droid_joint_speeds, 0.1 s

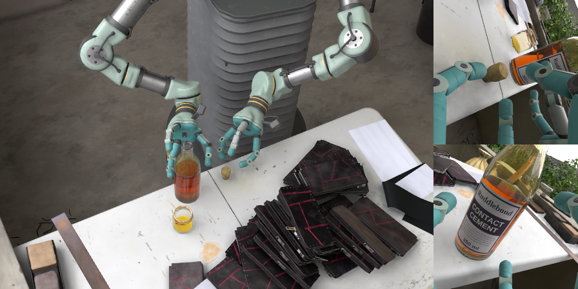R joints 29 55 -81 116 94 106 -13, 497 -348 82, 95 -32 0, -32 -95 0, 116, tips 0 -66 146, 57 33 147, -57 33 147. L joints 70 -3 -126 93 -4 -74 -41, 495 -207 48, 71 -66 -26, 19 -17 97, 50, tips 0 33 146, 29 -16 147, -28 -16 147. Torso joints 322. Camera 1498 -612 1491, -58 21 -79, 30 95 3

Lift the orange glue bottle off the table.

[0.24, -0.08, 0.02, -0.43, 0.36, -0.45, 0.35, 0.18, 0.000, 0.000, 0.000, 0.000, 0.000, 0.000, 0.000, 0.000, 0.000, -0.01, -0.09, 0.00, -0.24, -0.05, 0.17, 0.02, 0.64, 0.000, 0.000, 0.000, 0.000, 0.000, 0.000, 0.000, 0.000, 0.000, 0.000]
